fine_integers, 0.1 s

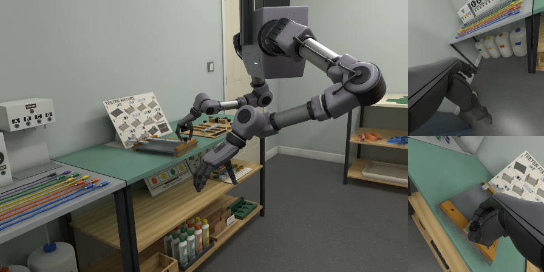R 333 -391 74, 0 -1 -100, 94 -35 0, 28, tips 14 26 124, 22 67 125, 5 69 125, -11 40 61, -27 37 56. L 320 390 133, 0 0 -100, -100 0 0, 96, tips 15 12 123, 26 -105 124, 5 -106 125, -16 -106 122, -40 -102 103. Base. Camera 496 1330 541, -15 -96 -26, -99 16 -4
33345,-39071,7361,25763,17911,-101,2773,1424,2554,12408,2231,6739,12472,500,6916,12502,-1141,4013,6140,-2703,3726,5636,32031,38971,13306,22210,-22212,0,9600,1503,1199,12308,2592,-10544,12443,500,-10620,12530,-1612,-10633,12168,-3973,-10203,10318,0,0,0

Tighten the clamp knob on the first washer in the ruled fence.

33352,-39090,7362,25791,17880,-77,2782,1449,2568,12410,2212,6788,12471,500,6905,12488,-1141,4015,6586,-2707,3730,5876,32044,38969,13340,22212,-22210,6,9600,1500,1195,12310,2592,-10541,12444,500,-10617,12531,-1612,-10633,12168,-3972,-10201,10319,-7,-23,-1
